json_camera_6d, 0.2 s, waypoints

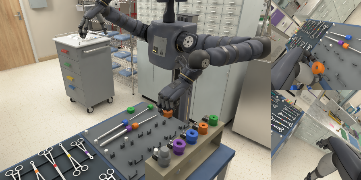R -197 -273 959, 3 89 46, -83 28 -49, 96, tips 15 -12 123, 21 106 124, 4 106 125, -13 107 122, -28 104 102. L 125 81 759, 3 89 46, 93 -19 31, 18, tips 15 -25 124, 16 -71 125, 6 -45 63, -10 -43 56, -22 -41 51. Base. Camera 590, -3 -89 -46
{"right": {"position": [-0.197, -0.273, 0.959], "rotation": [0.564, 0.367, -0.740, -0.825, 0.283, -0.488], "gripper": 0.096, "thumb": [0.015, -0.012, 0.123], "index": [0.021, 0.106, 0.124], "middle": [0.004, 0.106, 0.125], "ring": [-0.013, 0.107, 0.122], "little": [-0.028, 0.104, 0.102]}, "left": {"position": [0.125, 0.081, 0.759], "rotation": [-0.365, -0.420, 0.831, 0.931, -0.189, 0.313], "gripper": 0.018, "thumb": [0.015, -0.025, 0.124], "index": [0.016, -0.071, 0.125], "middle": [0.006, -0.045, 0.063], "ring": [-0.010, -0.043, 0.056], "little": [-0.022, -0.041, 0.051]}, "base": [0.000, 0.000, 0.000]}

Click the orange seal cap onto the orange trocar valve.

{"right": {"position": [-0.197, -0.273, 0.959], "rotation": [0.564, 0.367, -0.740, -0.825, 0.283, -0.489], "gripper": 0.096, "thumb": [0.015, -0.012, 0.123], "index": [0.021, 0.106, 0.124], "middle": [0.004, 0.106, 0.125], "ring": [-0.013, 0.107, 0.122], "little": [-0.028, 0.104, 0.102]}, "left": {"position": [0.175, 0.081, 0.722], "rotation": [-0.367, -0.422, 0.829, 0.930, -0.191, 0.315], "gripper": 0.003, "thumb": [0.017, -0.047, 0.118], "index": [0.018, -0.049, 0.119], "middle": [0.006, -0.045, 0.063], "ring": [-0.010, -0.044, 0.055], "little": [-0.021, -0.041, 0.052]}, "base": [0.000, 0.000, 0.000]}
